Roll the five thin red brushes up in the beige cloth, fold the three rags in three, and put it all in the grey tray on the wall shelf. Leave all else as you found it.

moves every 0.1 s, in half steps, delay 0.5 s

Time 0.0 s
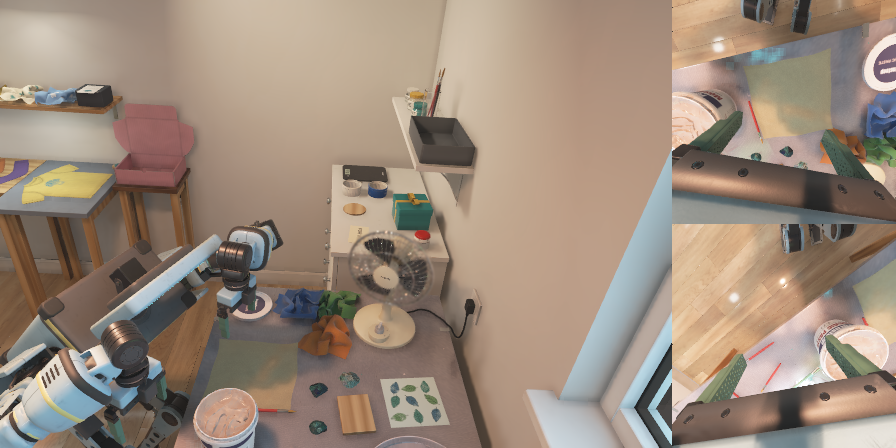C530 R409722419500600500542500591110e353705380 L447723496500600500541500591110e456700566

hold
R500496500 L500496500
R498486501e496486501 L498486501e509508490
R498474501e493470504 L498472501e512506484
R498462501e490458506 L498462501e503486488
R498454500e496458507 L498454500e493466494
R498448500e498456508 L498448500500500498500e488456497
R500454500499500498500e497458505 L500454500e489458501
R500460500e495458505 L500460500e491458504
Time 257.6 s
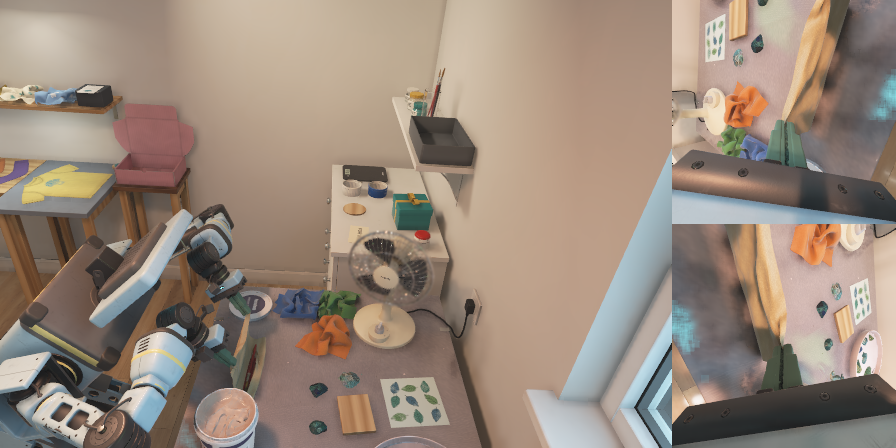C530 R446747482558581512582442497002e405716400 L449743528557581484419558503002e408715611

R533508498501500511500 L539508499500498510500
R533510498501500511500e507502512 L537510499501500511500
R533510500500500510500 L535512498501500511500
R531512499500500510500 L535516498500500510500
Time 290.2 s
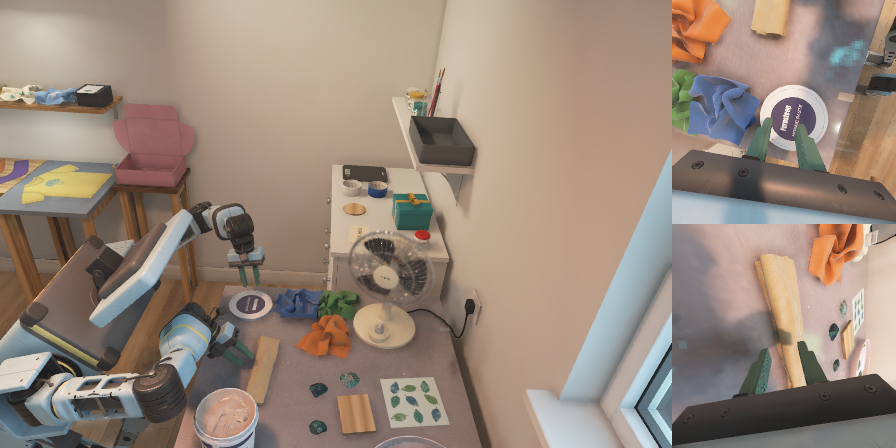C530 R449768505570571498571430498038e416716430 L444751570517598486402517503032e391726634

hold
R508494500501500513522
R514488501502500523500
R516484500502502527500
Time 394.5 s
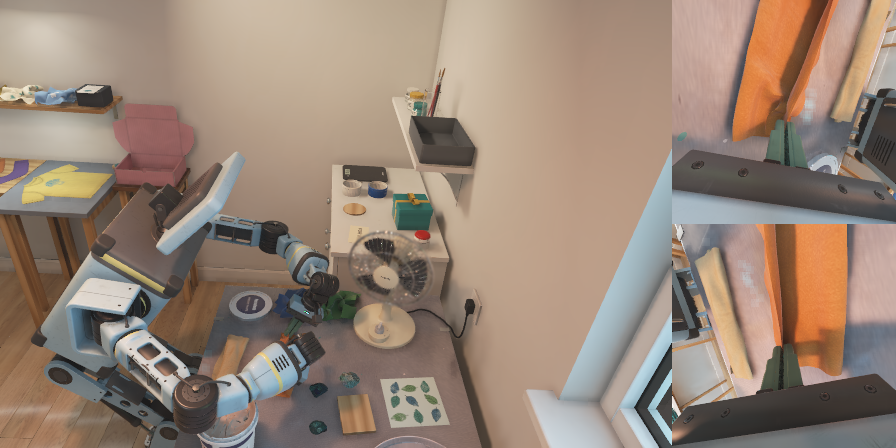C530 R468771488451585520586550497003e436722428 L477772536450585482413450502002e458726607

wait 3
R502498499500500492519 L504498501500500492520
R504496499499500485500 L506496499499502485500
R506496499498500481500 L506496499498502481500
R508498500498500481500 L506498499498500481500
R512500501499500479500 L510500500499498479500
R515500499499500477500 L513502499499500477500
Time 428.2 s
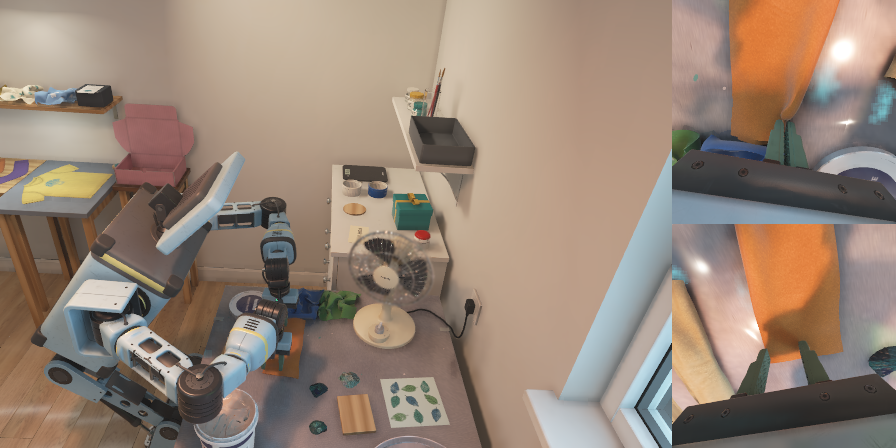C530 R469773503501600503600500493041e438716431 L472776552510599492401511510003e455716632

R500514500
R502512500
R502508500
hold
L500502500
hold
R500506500500500502497
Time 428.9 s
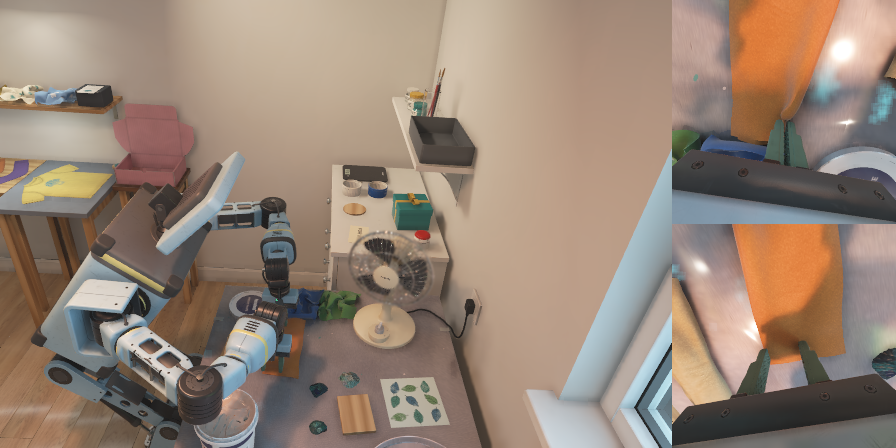C530 R469776503500600503600500493041e438717431 L472776552510599492401511510003e455716632

hold
R500506500502500500497
hold
R500506500500500502497
R500506500500500502500
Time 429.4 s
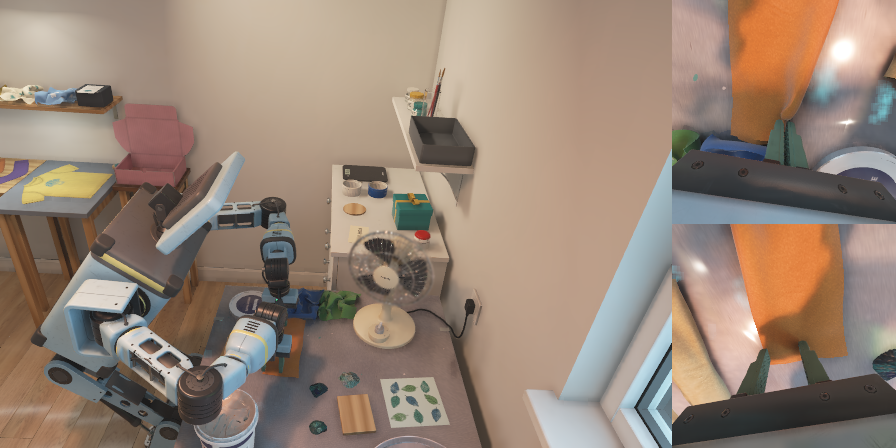C530 R469776503501600503600499493040e438717431 L472776552510599492401511510003e455716632

R498506500500500500497
hold
R500506500500500502497
hold
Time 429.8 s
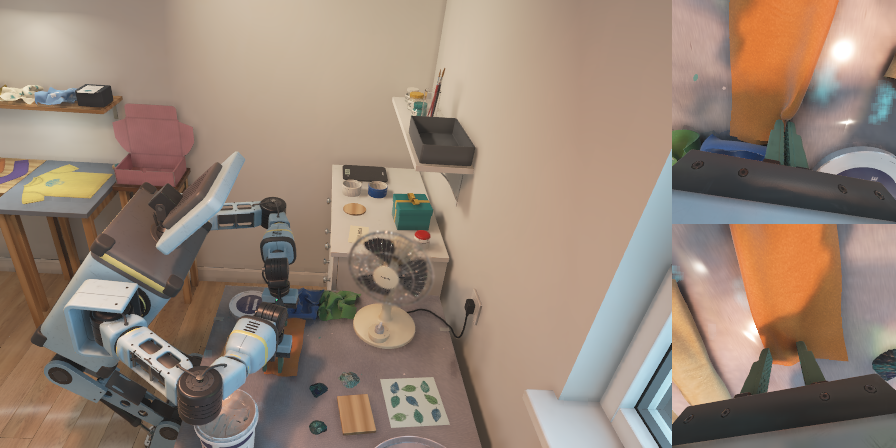C530 R469776503501600504600499493032e438717431 L472776552510599492401511510003e455716632

R500506500500500500497
hold
R498506500501500502497
hold
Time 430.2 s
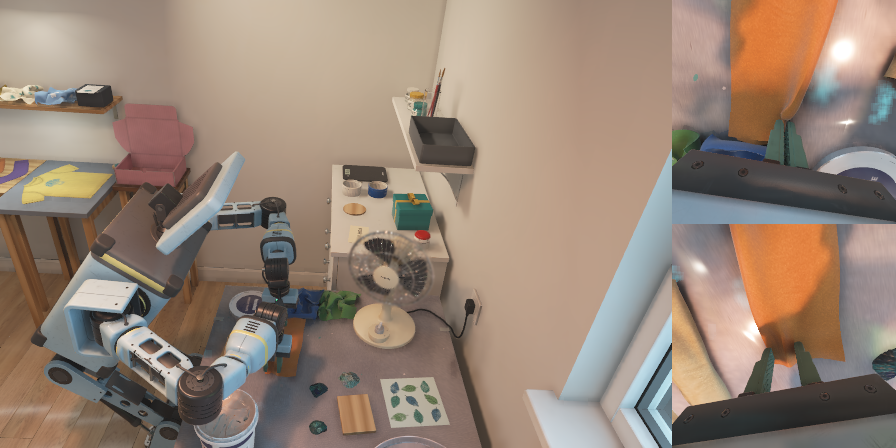C530 R469776503501600503600499493027e438717431 L472776552510599492401511510003e455716632

R498506500500500500497
hold
R498506500500500502497
hold
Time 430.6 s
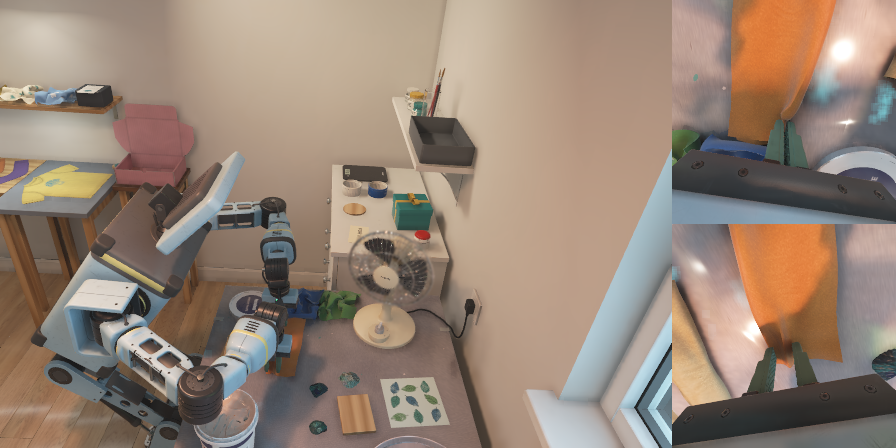C530 R469776503501600503600499493021e438717431 L472776552510599492401511510003e455716632

R500506500500500502497
hold
R500506500500500500497
hold
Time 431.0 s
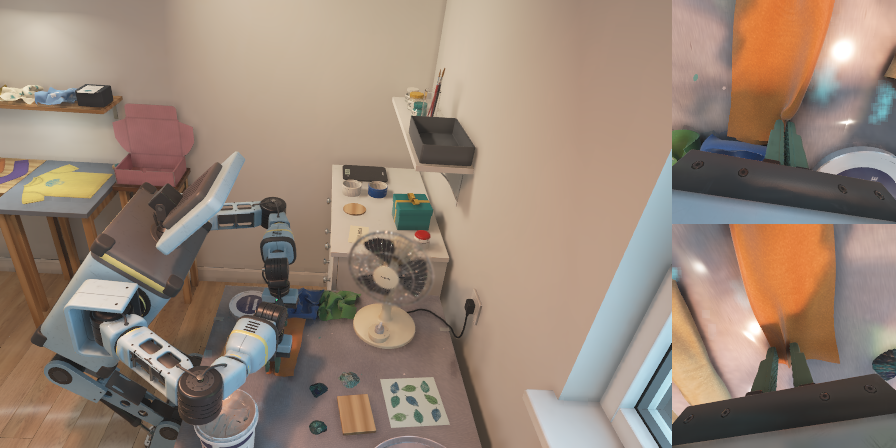C530 R469776503501600503600499493015e438717431 L472776552510599492401511510003e455716632

R498506500502498500497
hold
R498506500500500502500
hold
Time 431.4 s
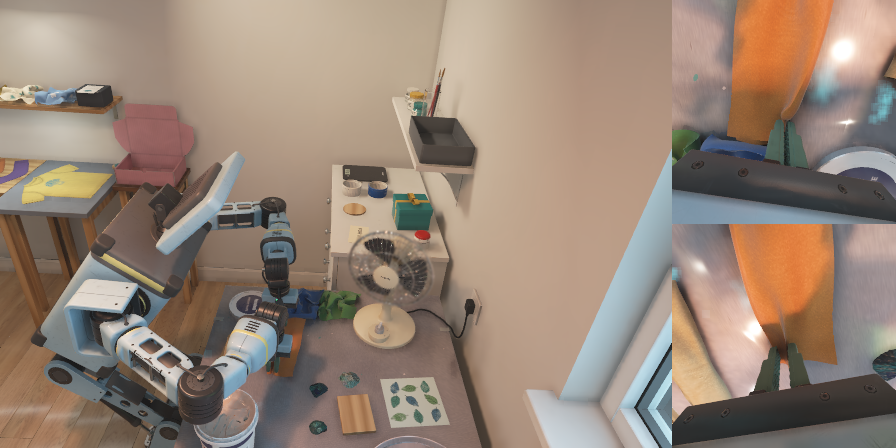C530 R469776503500600503600500493011e438717431 L472776552510599492401511510003e455716632

hold
R502492500506502493497 L502486499499498506505
R508476502512502486500 L506466499496496509500
R514462503514500487500 L513452497492496506500
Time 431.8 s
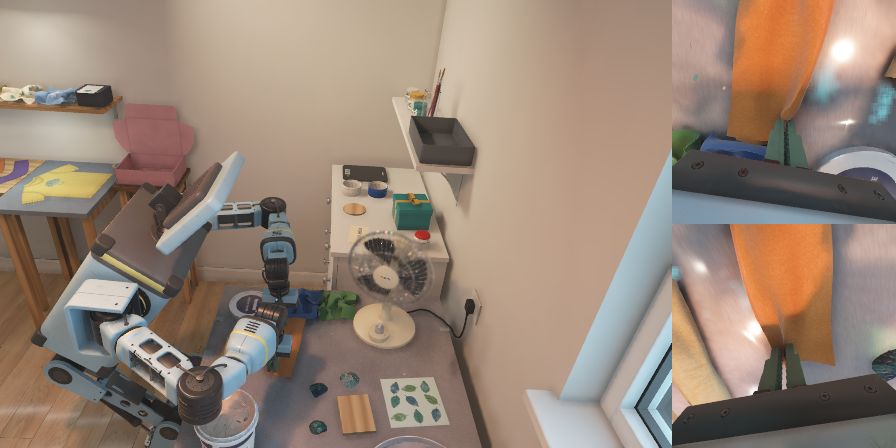C530 R469776503501600504600500493007e438717431 L472776552510599492401511510003e455716632

R516458504512498493500 L519446497489498501500
R520460501509498498500e495480495 L525444498492500500500
R523462499506500501505 L527444498496500501500
R525466500504502501500 L530450497498502501500
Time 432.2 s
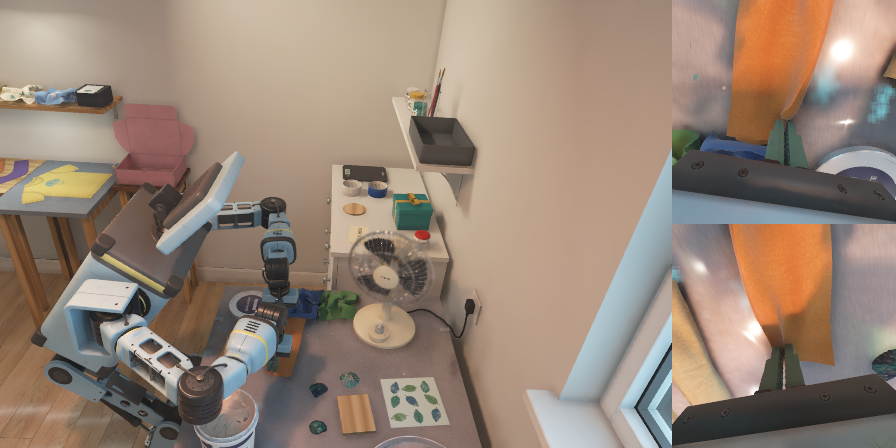C530 R469774503504600506600497492005e436717428 L473774552507599491401508509003e455715633

R527470500502504499500 L532456497
R529474499500504498500 L533462498498504500500
R529476499500504500500 L535470498498504500500
R529480499500504500500 L537478499500504500500
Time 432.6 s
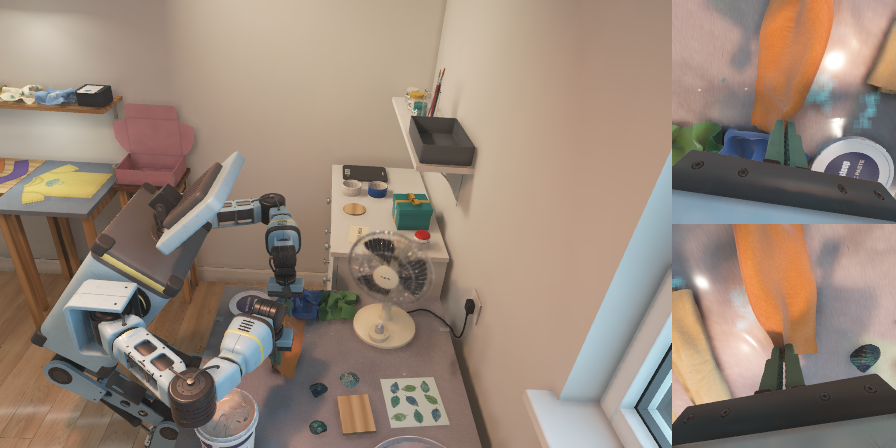C530 R473766504508599514600493493005e435713427 L477763552506599485401507508003e454711634

R530486497498504500500 L539486499500504498500
R532494497498506500500 L542498498500506498500e504494484
R531500499500508498500 L544508498500506500500e504496483
R531508499500508498500 L544518498500506500500e508508477
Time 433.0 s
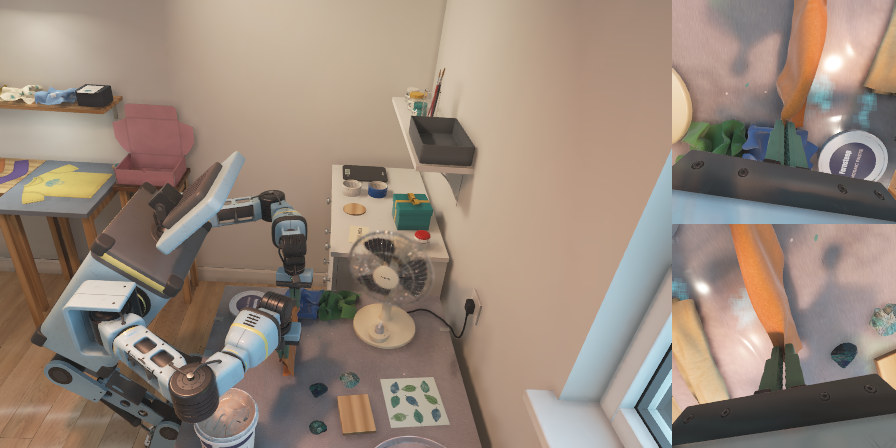C530 R479759504508599515599493490006e436711429 L484754551505599484401507510003e455708631

R531514499500506500500 L544524498500508500500e505514481
R529520499500506500500 L541532500500506500500
R527522498500506498500 L537534499500506498500
R523528498500506500500 L533540498
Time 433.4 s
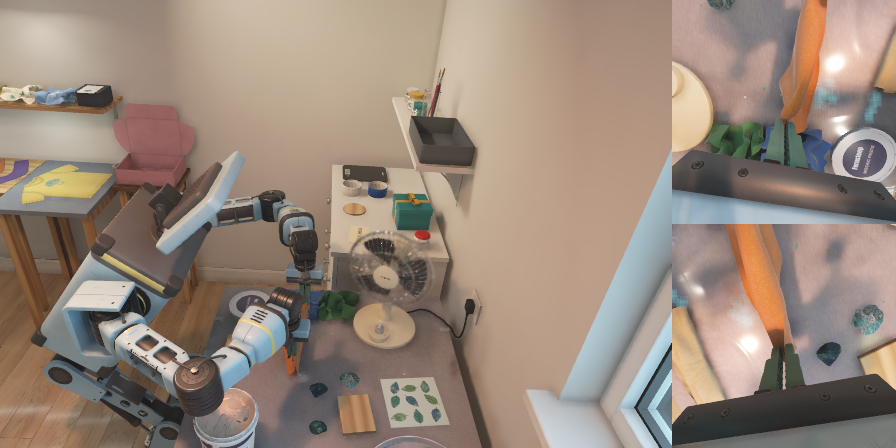C530 R485757503508599514599493487006e439711431 L492752551505599484401507513003e456707628

R523528499 L530540497500504500500
R521532499500504500500 L525540500500504500500
R516534500 L523540499
R515532499500502498500 L519540498498502500500
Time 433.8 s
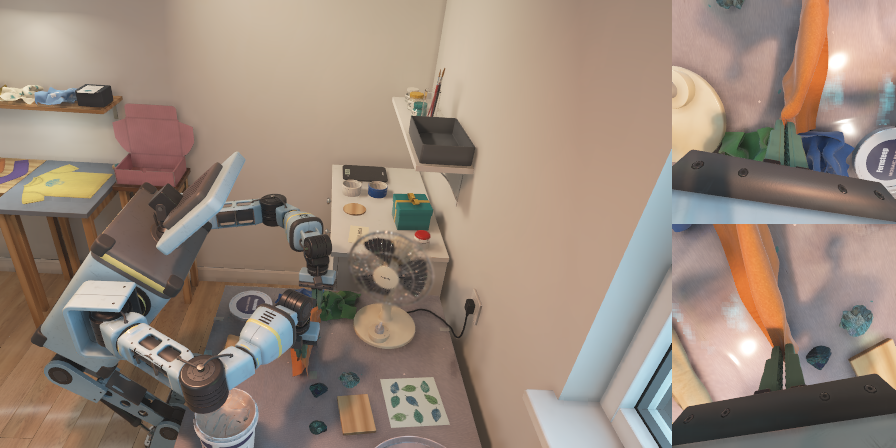C530 R491760503509599514598493482006e440712434 L501757551503599484402506518003e457710623

R513530499500502498500 L515536499500502500500
R506520499 L508524500500502500500
hold
hold
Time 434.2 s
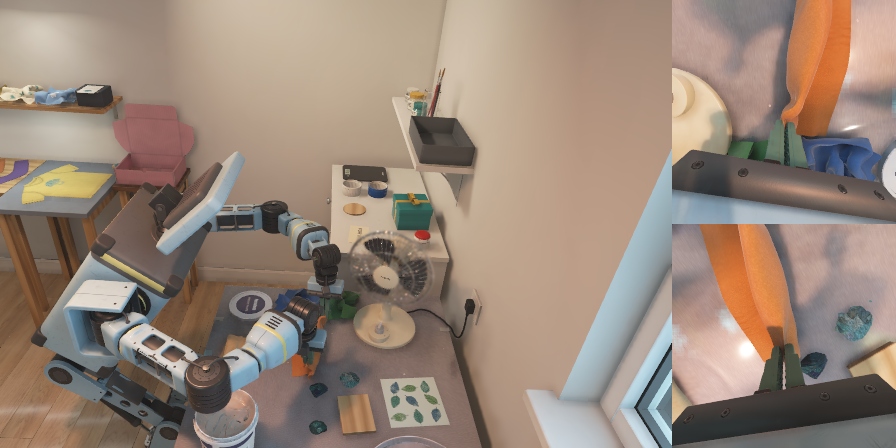C530 R496766503510599514597494479006e442715436 L508766551503599484402507521003e458714619

hold
hold
hold
R511500499500498502500 L500500500499500496500
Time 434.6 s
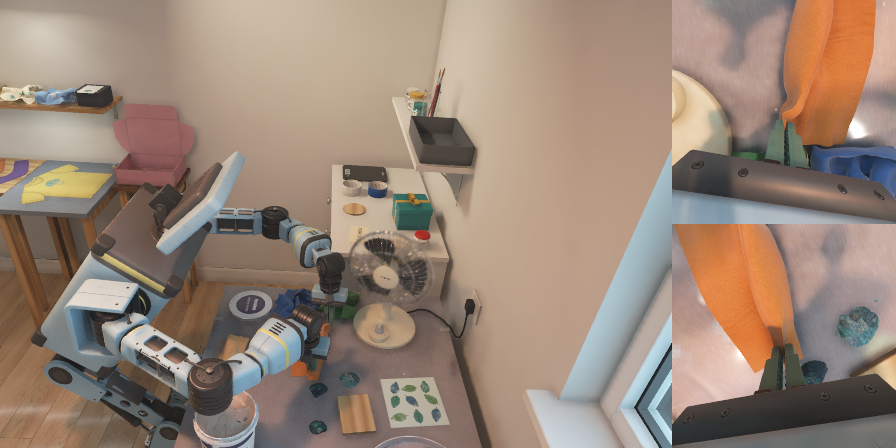C530 R498772503510598514597493478006e442718437 L510772551503599483403507522003e458717617

R520502501501496504500 L500500500498500491500
R524502502501494506500 L500500500497500489500
R522502501501494504500 L500500500497500489500
R514500501500496502500 L500500500
R504500501500498500500
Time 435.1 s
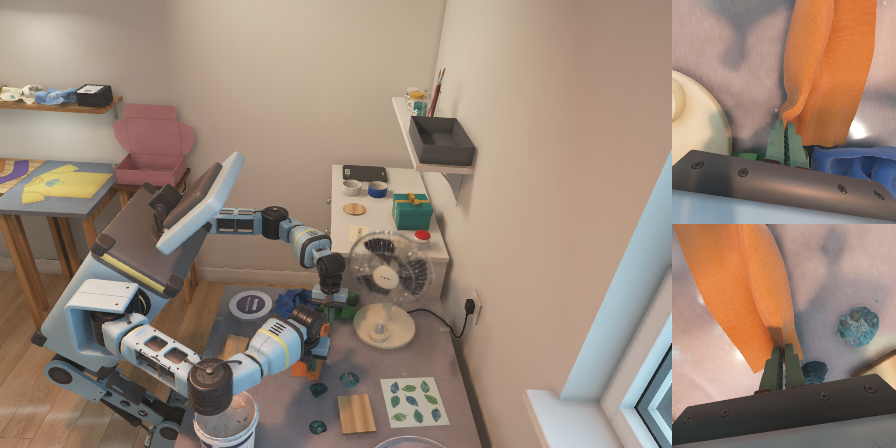C530 R498771503510598514597493478006e442718437 L510772551503599483403507522003e458717618

hold
hold
hold
R504488501500496500539 L500490500499496489540
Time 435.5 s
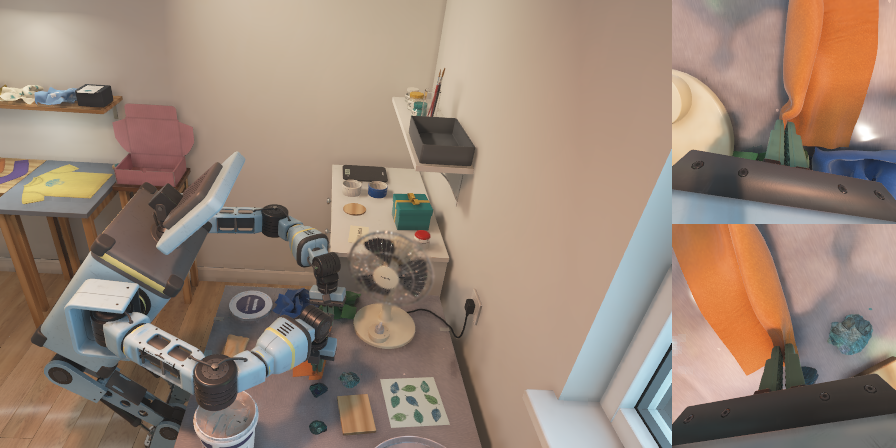C530 R503772503506599515598497482006e445718441 L510772551511598481404515522003e457717622

R504476499500492500500 L500478502497492481540
R500466500500492500500e503476503 L497468503496490474535
R494466501500492500500 L491468504496488476500
R485472502500488502500 L479474503498492491500
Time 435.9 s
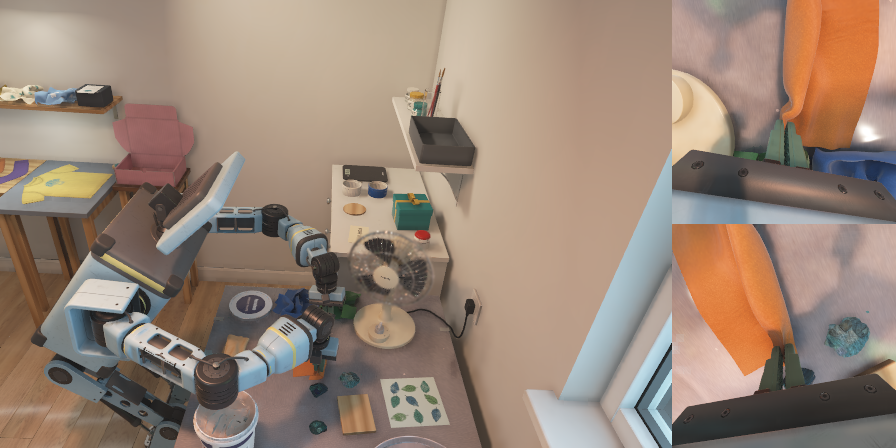C530 R503772503506599515598496483006e445718441 L510772551511598481404515522003e457717622

R479484503498486501500 L470484503502496509500
R472496503497486503500 L464496503506498518500
R468506503497486503500 L462506505506500518500
R468516503495488503500 L464514505507502522500
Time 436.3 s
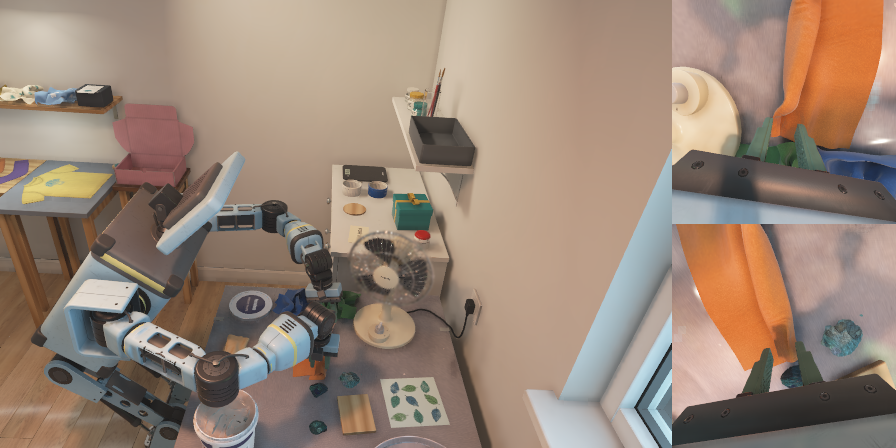C530 R504766503505599515599496488044e445714441 L510767551526595480406529516045e456714628

R470522503493490502500 L466522506510504525500
R472526503493490502500 L468528503512504528500
R474526504495492503500 L470530503512504526500
R483518502498496501500 L483518502506502516500
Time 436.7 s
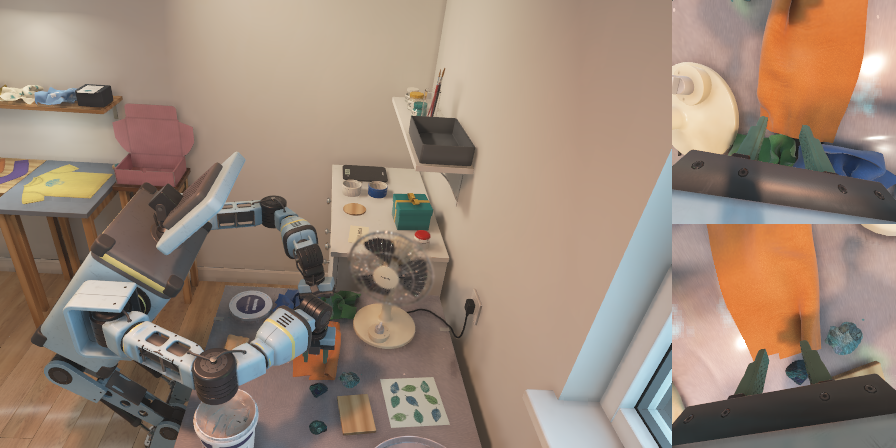C530 R499764504502599514600498498045e444713440 L503764552521596483404524513045e456713629

L494506501
hold
hold
R502508500498500500500 L500508502502500499500
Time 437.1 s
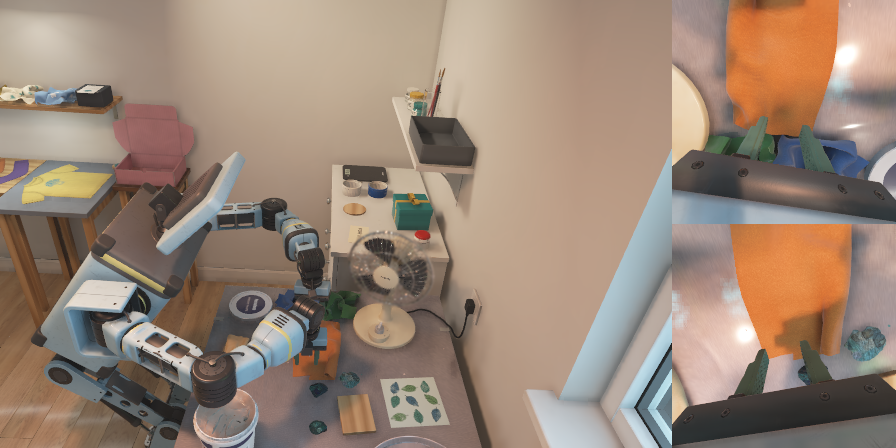C530 R492768505500600510600500506045e444715439 L496769553503599489401505516045e457715625

R502516500 L498516501504498499500
R502520500498502501500 L496520499504498499500
R504518499498504500500 L496518499504498499500
R502520500499502498500 L496520499
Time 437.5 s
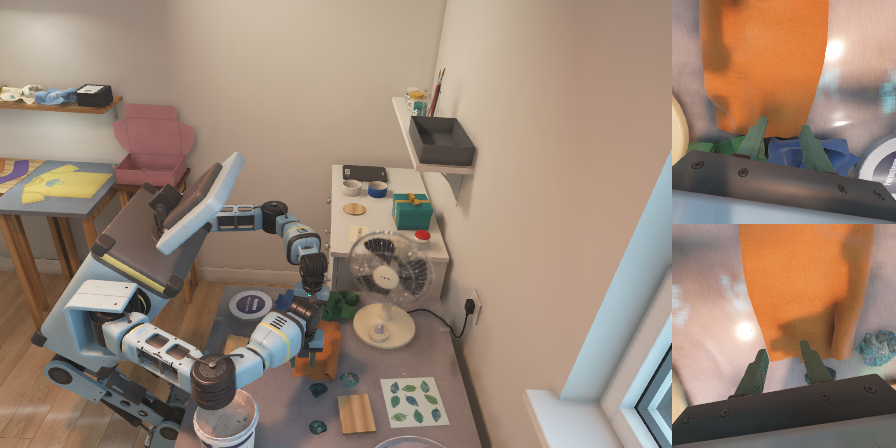C530 R491770505499600509600500507045e444716439 L494771553498600491401500517045e457716624

R500520500499500496500 L498520500
R500512500 L500514500
R500508500
hold
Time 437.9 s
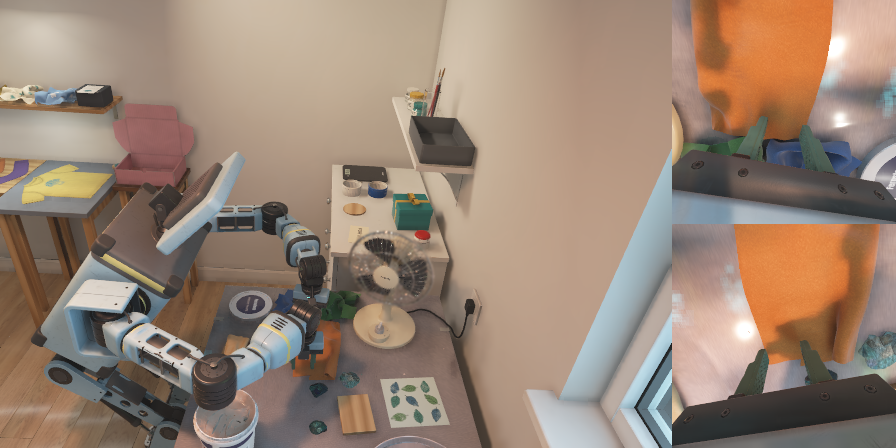C530 R491773505499600507600500506045e444717440 L494774553499600494401500516045e457717623

hold
R500508500500500500497 L500508500501500502497
R500508500500500500496
L498508501501500502497
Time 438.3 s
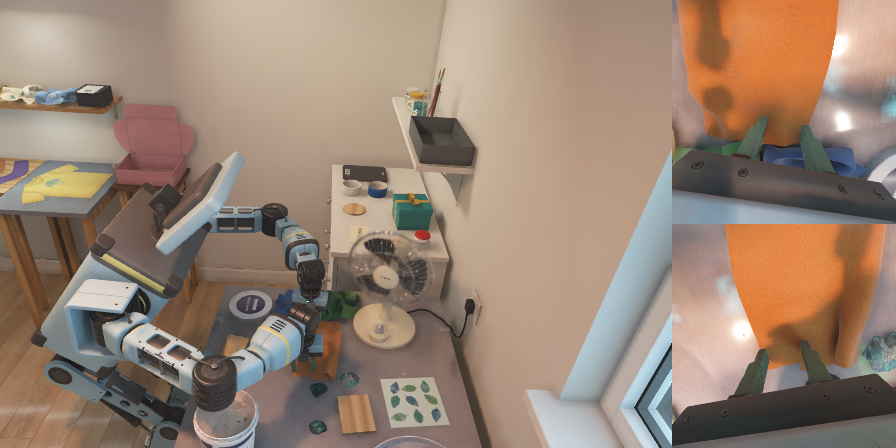C530 R492775505502600507600498505045e444718440 L493776553500600494401501516045e457718623

R500508500502500500497
L500508502500500502497
R500508500500500502497
L500508502500500502497
R500508500500500500497
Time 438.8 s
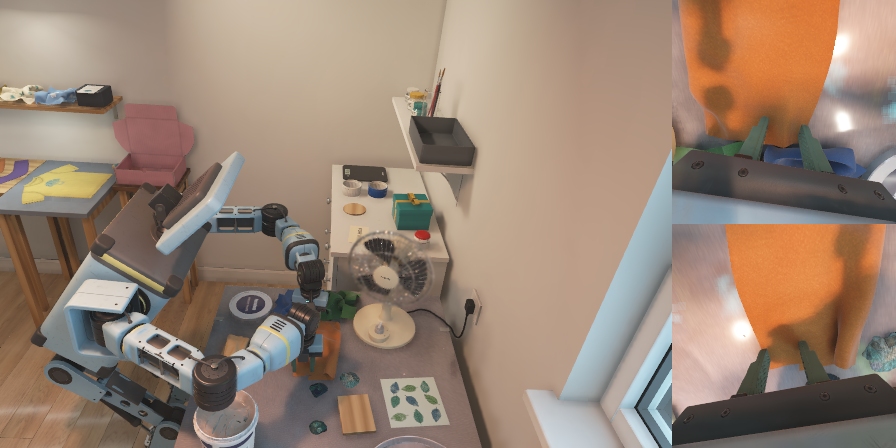C530 R491775505502600507600498505041e444718440 L494776553500600495401501515039e457718623

L498508501501500502497
R500508500500500502497
L500508500501500504497
R500508498500500500497
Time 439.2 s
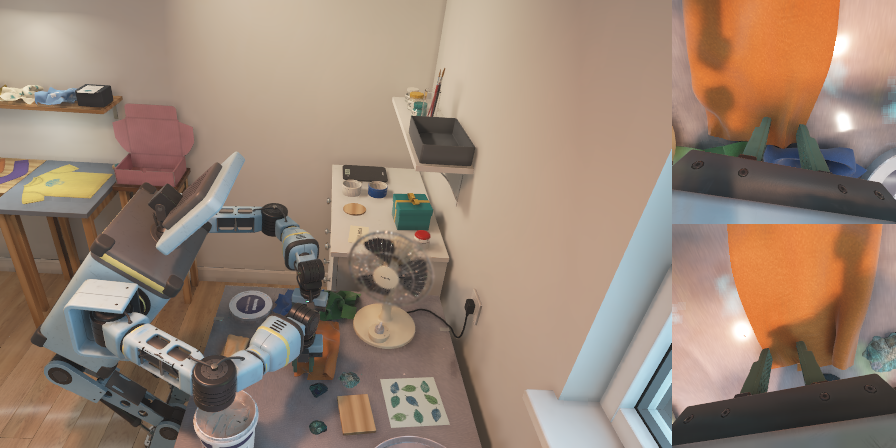C530 R492775505501600507600498505035e444718440 L494776553500600495401501515034e457718623

L500508502500500502497
R498508500501500502497
L498508501501500502497
R500508500500500502497
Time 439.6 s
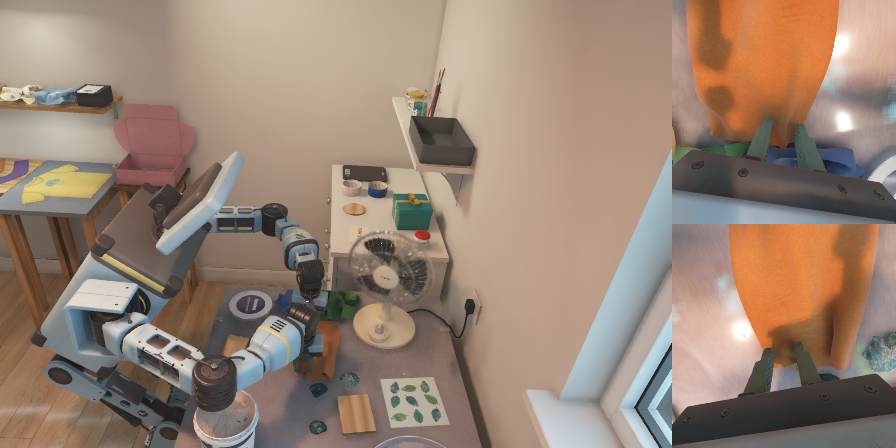C530 R492775505502600507600498505029e444718440 L493776553500600495401501515028e457718623

L498508500501500502497
R498508500500500500497
L500508502500502502497
R499508498500500502497
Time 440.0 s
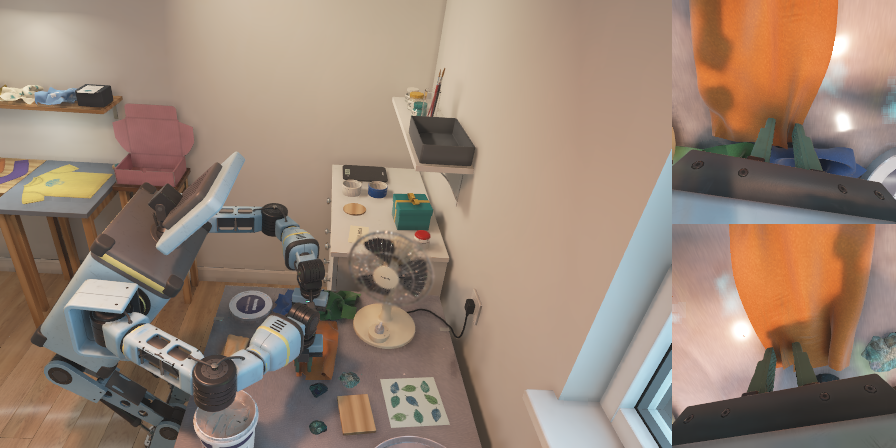C530 R492775505502600507600498505024e444718440 L494776553500600494401501515022e457718623

L498508501500500502497
R500508500500500502497
L500508500501500502497
R500508500501500502497
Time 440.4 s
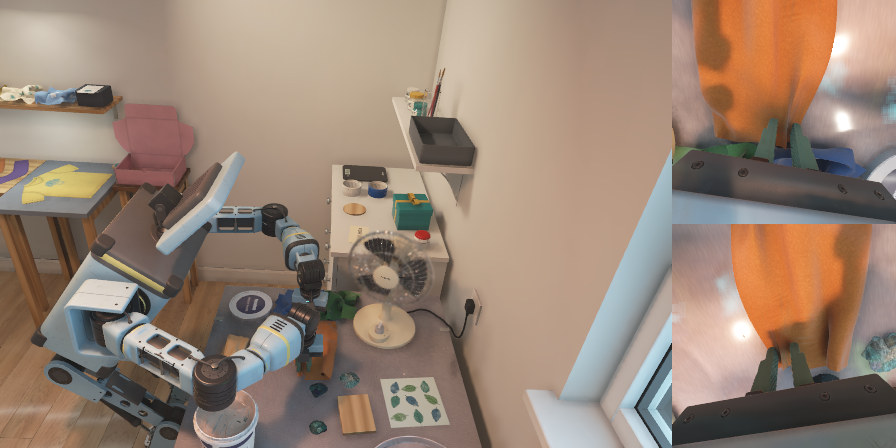C530 R492775505502600507600497505018e444718440 L494776553500600495401501515016e457718623

L500508502500500502497
R498508500500500502497 L500508502500500502500
L498508501501500502497
hold
